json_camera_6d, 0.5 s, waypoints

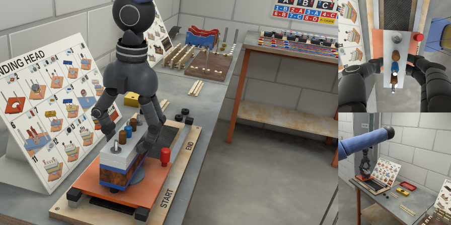R -89 55 706, -10 89 44, 96 20 -20, 50, tips 0 -36 176, 15 36 178, -15 36 178. Base. Camera 521, 10 -89 -44
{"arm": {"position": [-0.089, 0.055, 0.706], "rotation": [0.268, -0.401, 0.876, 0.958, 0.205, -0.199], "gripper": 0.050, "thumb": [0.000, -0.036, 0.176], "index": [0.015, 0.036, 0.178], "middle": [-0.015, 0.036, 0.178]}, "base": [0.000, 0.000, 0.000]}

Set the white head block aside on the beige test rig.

{"arm": {"position": [-0.084, 0.006, 0.682], "rotation": [0.268, -0.400, 0.876, 0.958, 0.206, -0.199], "gripper": 0.035, "thumb": [0.000, -0.008, 0.167], "index": [0.015, 0.013, 0.172], "middle": [-0.015, 0.013, 0.172]}, "base": [0.000, 0.000, 0.000]}
